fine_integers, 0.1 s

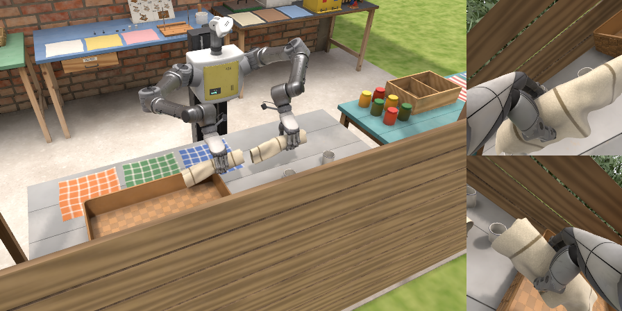R 794 -295 198, 0 0 -100, 100 1 0, 51, tips 13 15 134, 24 85 136, 6 81 141, -12 85 131. L 781 40 198, 0 1 -100, -100 0 0, 54, tips 11 -5 134, 25 -76 136, 7 -76 136, -11 -77 132. Base. Camera 1887 -735 1188, -71 33 -62, 42 91 0
79427,-29456,19839,-22110,-22301,54,5123,1281,1542,13400,2374,8502,13554,609,8068,14147,-1193,8468,13148,78104,3973,19773,-22247,22144,88,5423,1122,-543,13361,2517,-7612,13617,693,-7561,13641,-1150,-7682,13197,0,0,0

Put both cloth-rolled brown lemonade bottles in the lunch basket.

79359,-29392,20105,-22124,-22316,74,3626,1781,5939,12196,2370,7400,13423,546,4607,12915,-1155,8015,13111,78055,4020,20006,-22255,22147,87,3967,1521,-4737,12661,2253,-5269,12883,634,-6053,13119,-1151,-6997,12973,152,-949,3
